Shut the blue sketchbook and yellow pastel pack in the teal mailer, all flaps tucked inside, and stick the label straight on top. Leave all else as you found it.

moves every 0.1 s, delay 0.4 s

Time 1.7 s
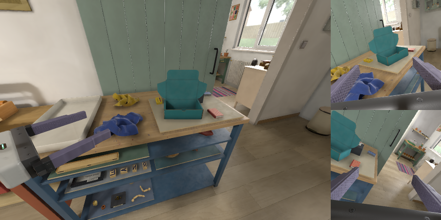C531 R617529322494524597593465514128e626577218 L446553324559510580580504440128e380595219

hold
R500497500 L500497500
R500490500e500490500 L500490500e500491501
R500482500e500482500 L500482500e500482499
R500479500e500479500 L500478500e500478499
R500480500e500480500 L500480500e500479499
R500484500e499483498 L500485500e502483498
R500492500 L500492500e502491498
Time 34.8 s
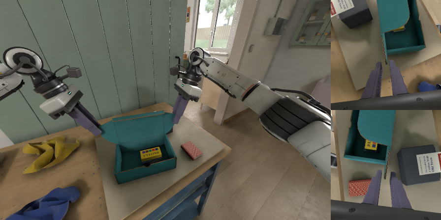C531 R505578361469595490470500596020e565538307 L435576339535593511530500405018e378545273

R501499500500500500480 L500500499500500500482
hold
R500500499 L500500500
hold
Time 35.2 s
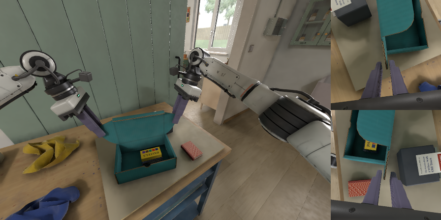C531 R505578361469595490470500596020e564537307 L436578340531595510530500405018e380545275

hold
hold
hold
hold
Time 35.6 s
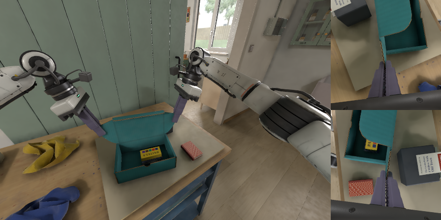C531 R505578361469595490470500596002e564537307 L436578339531595510530500405002e380545275

hold
hold
R499501501
hold
R499501501500500500500
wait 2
R500501500500502500500 L500500500501498500500
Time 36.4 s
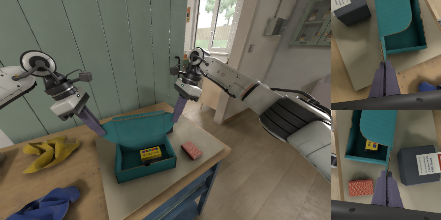C531 R505578361469595490470500595002e564537307 L436578339531595509530500405002e380545275

R500501498500505500500 L501500499501495500500
R500501496500510500500 L502500497501490500500
R500501494500514500500 L502500495501486500500
R500501493500517500500 L503500494501484500500
R500501492500518500500 L504500494501483500500
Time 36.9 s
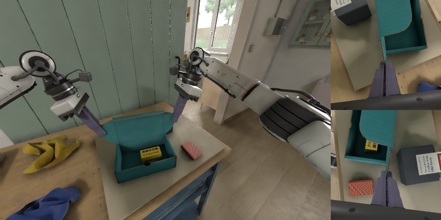C531 R505578361469595491472500596002e565537307 L437578339531595510532500405002e380545275

R500501492501518500500 L505500494501482500500
R499501492501518501500 L506501494501481500500
R499501491501518501500 L506501493501482499500
R498501491501518501500 L506501493502482499500
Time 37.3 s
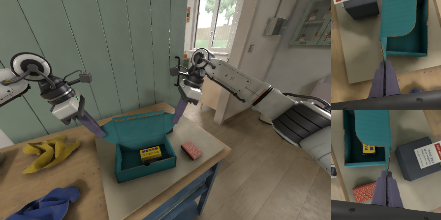C531 R506578359467594499494499600002e573540306 L437578337527595518551501414002e377545272

R498501491501518501500 L507501494502482499500
R498502492501518501500 L507501495502482499500
R497502492501518501500 L507501495502482499500
R497502492501518502500 L508501495503482499500
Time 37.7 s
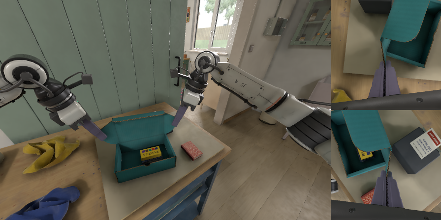C531 R506578355467594511521496598002e581543304 L440578334521594527573503432002e375545269

R497502492502518502500 L508501495503483499500
R496502492502518502500 L508502496503483499500
R495503492502517503500 L508502496504482499500
R495503493502517503500 L508502496504482499500
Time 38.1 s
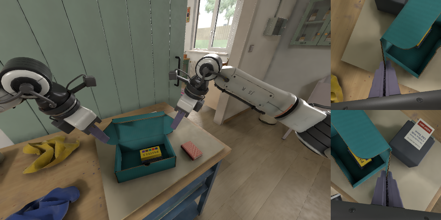C531 R505579351469592522548495588002e586544302 L442579332513593536589505455002e376545270

R495503493502517503500 L508502497504483498500
R495503493503517503500 L508502498505483498500
R495503493503517504500 L509503498505483498500e513494513
R495504494503517504500 L509503498505483498500e511485511
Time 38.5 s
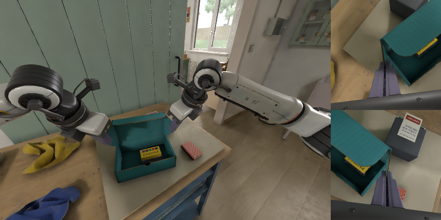C531 R503579348473590534570494571002e588545302 L446579330502590543598506482002e378544273

R494504494503517505500 L508503498506483498500e511481510
R494504494504516505500 L508504499507484498500e514478510
R496507494507512505500 L507506497510488499500e512483508
R498509494511508506500 L505508496513493502500e512488508
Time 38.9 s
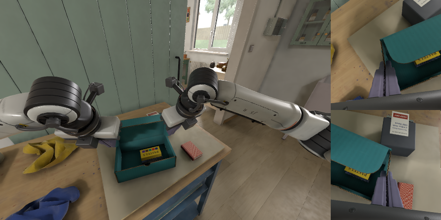C531 R501581345478586545586496550002e586546302 L449581329492587549600504509002e384543279

R501510494513504505500 L504509495514497503500e511490507
R501510495512501504500 L503509495513499503500e512490507
R501508496509500503500 L502506496510500503500e510491506
R501505497505500501500 L501504497506500501514e509495504
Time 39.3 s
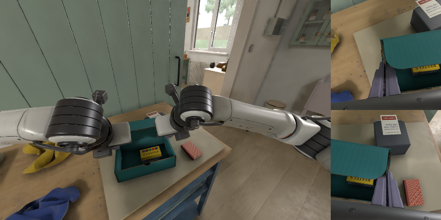C531 R499582342482579559595500530002e584548303 L452582328482579558595500530002e389535283

R500503499502500500500 L501501499502500500500
hold
hold
R500501500
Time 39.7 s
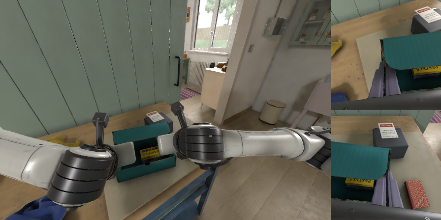C531 R499586340478566572596501528002e587554301 L453586326477566571595499531002e395530286

hold
hold
hold
L502502493495501499500e498491497
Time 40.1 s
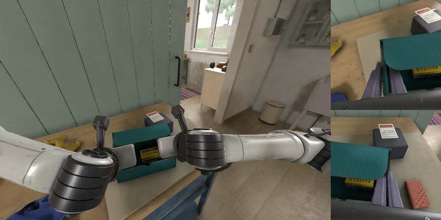C531 R499586340478565573596501528002e588554301 L454586326477566572595499531016e396530287

L504503486489502498524e494483493
L505502483487503497500e492488492
L505500482486504496540e489493490
L505495478485505496540e486495489
L503488475484505495540e485494486
L500481476485505494540
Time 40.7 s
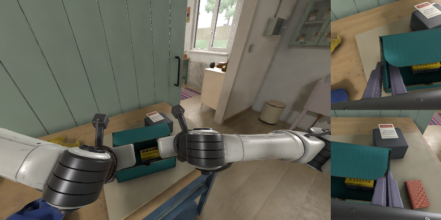C531 R499586340478565573596501528002e588554301 L454587322479572567595500530016e395526285

L499474479486505494531
L497468484486504493500
L497463490487503493500
L500464504489503492500
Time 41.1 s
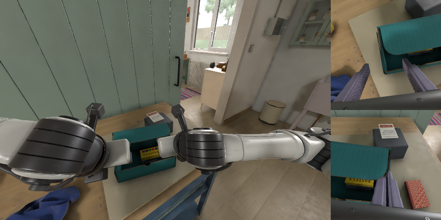C531 R499586340478565573596501528002e588554301 L456584313488586550597499523089e389524280

L505468520490503491500
L506482535490503491500
L507496543491504491500
L507506545493503490500
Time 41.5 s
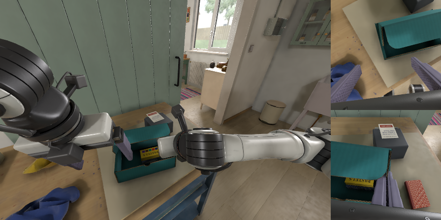C531 R499586340478565573596501528002e588554301 L456570306501595532598493518120e382521273

L506513541494502490500
L504520531495502489500
L502525520496502489500
L499520510497501492500
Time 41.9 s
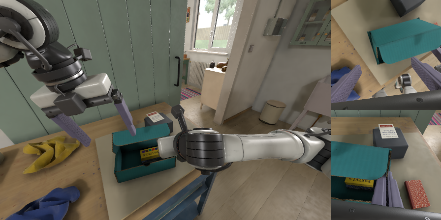C531 R499586340478565573596501528002e587554301 L458561319516597517597481514120e384523276

R500501501500500500514 L500512503498500495500
L501505500500500497500
hold
hold
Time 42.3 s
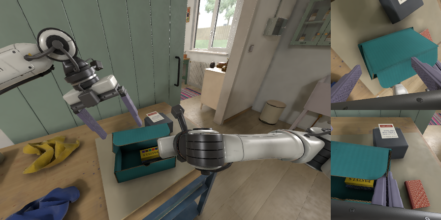C531 R499586340478565573596501528002e588554301 L460569333533594507593467513120e386531280

hold
hold
hold
hold
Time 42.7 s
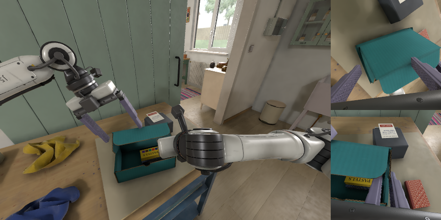C531 R499586340478565572596501528016e588554301 L460572333538592506591462513120e384534279

R499499500
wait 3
R504501490493498497500 L498500500
R507503480487495495500
R508502478486494495500 L499502498
R510502481487492495500 L501504495
R519501487488489495500 L502508490
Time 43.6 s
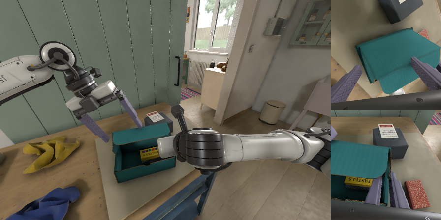C531 R499586340478565573596501528016e587554301 L460572333538592506591462513120e384534279

R527499491490486495500 L504514485499501501500
R523497492492483496500 L505521481e494503494
R513496493495482497484 L506525479e493504493
R507493494498483499500 L505529480e493511494
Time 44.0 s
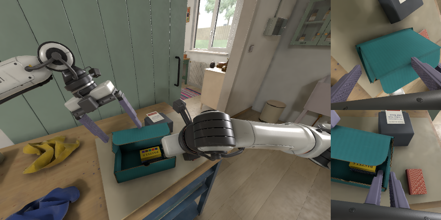C531 R503587332478580556593500537016e591551300 L460572333538592506591461513121e384534278

R504490494500484501500 L504531483e494513495
R502488494501485502500 L503527489e496507496
R501487495502485503500 L501519495e499504499
R501486497503486503500 L499501502
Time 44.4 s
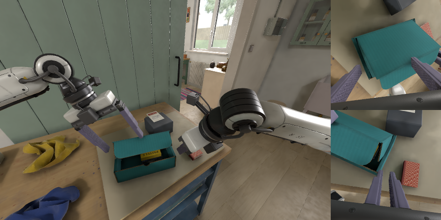C531 R512586328471587540581500559016e603549293 L462578325539592506591461513121e380536275

R500485498503487503500 L497484507
R496484498502488503500 L497467511
R492483498502489503500 L496457514
R485482497502490502500 L495455518
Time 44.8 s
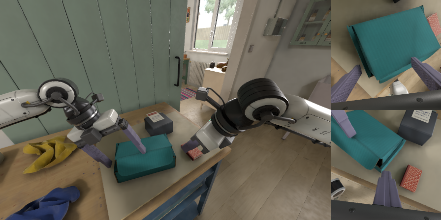C531 R513581325460585533565501576000e609549288 L464588320539592505591461512121e378540272

R479481496501491502500 L493460522
R474481496501493502500 L490475529501501499500
R472484495501493502500 L489492536503502499500
R471488495501493502500 L497507540504503498500
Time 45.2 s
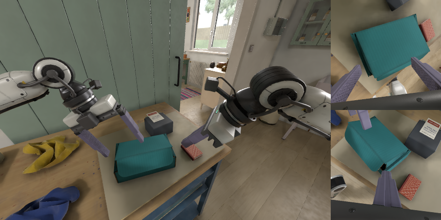C531 R512573324450582528550500587000e611548286 L462576324538592505592462513120e381535275

R471492496500494502500 L508517540505503498500
R470498498500496501500 L519527536506503497500
R469502500501497501500 L525534530507504497500
R470505500501498501500 L525538517508505496500
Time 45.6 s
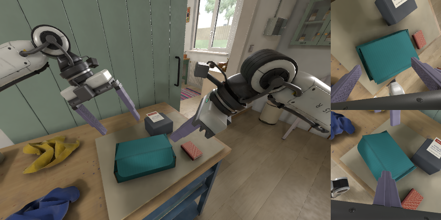C531 R501565322445580523538500592000e604545293 L458565337539592506591461511120e386531280

R474506501500499501500 L523537505508505496500
R480505500 L515530498505503497500
R486504499 L508521497
L504511498
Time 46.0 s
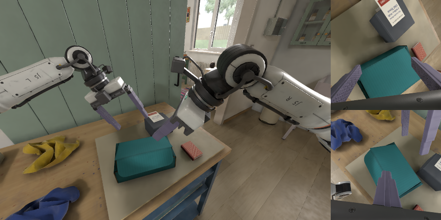C531 R488564321442579519531500595000e593544299 L465575352543590510590457502120e394536287

R498500500
hold
hold
R502513496 L501505495
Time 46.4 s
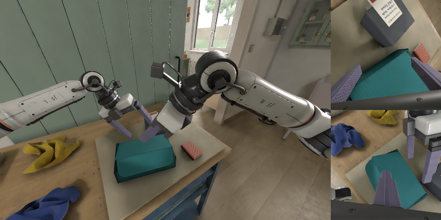C531 R478566321442579519531500595000e586545302 L472588353547587514588453494120e393544286

R503524492 L503510491
R502520494 L502508493
R500510499
R500507502
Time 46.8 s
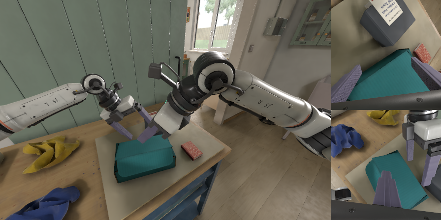C531 R478567321441579519531500595000e585545303 L472589353547587514588453494120e393544286

R500510502 L501501501
R500514502 L501503500
R499516503 L500504500
R499514503 L499503500
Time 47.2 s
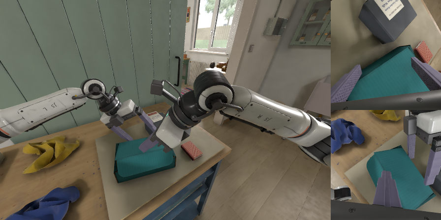C531 R478574319441579519531500595000e588549301 L473592350547587515588453494120e391545285

R499511502 L500502500
R499509502 L500502500
R500510502 L500503501
R500506502
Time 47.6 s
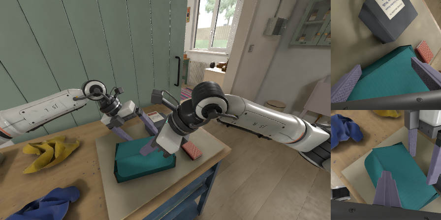C531 R478580320441579519531500595000e588552301 L473593350547587514588453494120e391546285

hold
hold
R500507500 L501502499
R500512498 L501505499
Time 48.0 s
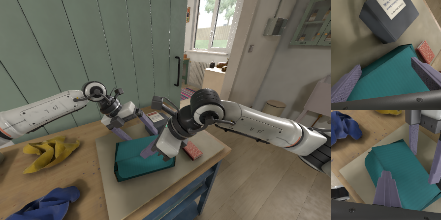C531 R478584320441579519530500595000e589555300 L472594351547587515588453494120e391546285

R501516498 L500507499
R501516497 L500507499
R501513497 L500507499
R501508496 L500507499
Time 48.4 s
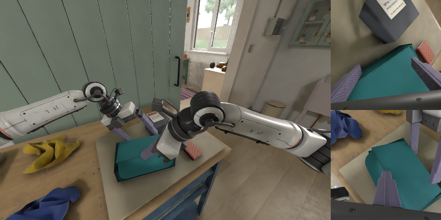C531 R478585320441579519531500595000e589555300 L473594351547587515588453494120e391547285

R502505495 L500507500e499500499
R502504495 L500506501
R501504496 L500504501
R501504497 L500504500
